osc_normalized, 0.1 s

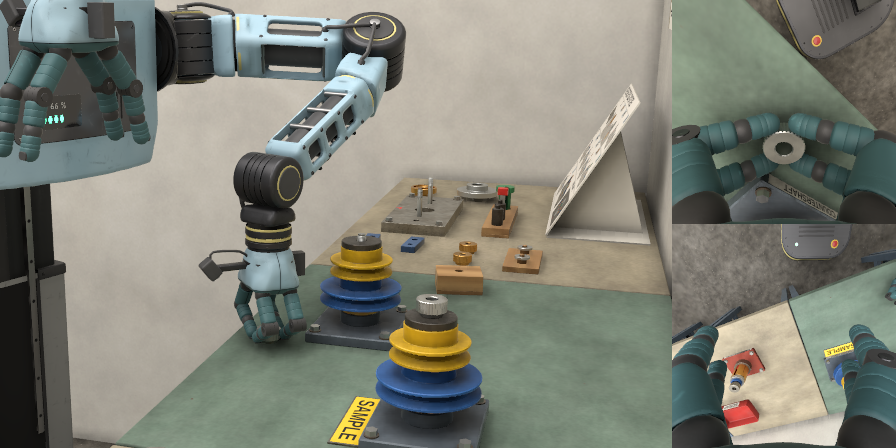R 355 -207 1172, 0 0 -100, 0 100 0, 112, tips 19 -66 131, 19 66 131, -19 66 131, -19 -66 131. L 317 127 856, 0 0 -100, -87 50 0, 5, tips 19 11 108, 19 -11 108, -19 -12 108, -19 12 108. Base. Camera 1060 -793 1302, -55 80 -23, 82 57 1

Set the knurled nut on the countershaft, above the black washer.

[0.000, 0.000, 0.000, 0.000, 0.000, 0.000, -1.00, 0.000, 0.000, 0.000, 0.000, 0.000, 0.000, 0.000, 0.000, 0.000, 0.000, 0.000, 0.000, -0.001, 0.000, 0.023, 0.000, 0.000, 0.000, 1.00, 0.000, 0.000, 0.000, 0.000, 0.000, 0.000, 0.000, 0.000, 0.000, 0.000, 0.000, 0.000, 0.000, 0.000, 0.000]
